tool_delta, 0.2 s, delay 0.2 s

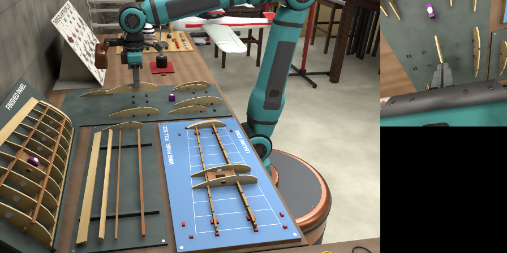R -184 470 1147, 0 100 0, 15 0 -99, 2. Camera 538, 0 49 87, 100 0 0

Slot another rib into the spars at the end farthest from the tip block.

R524574477500500500498
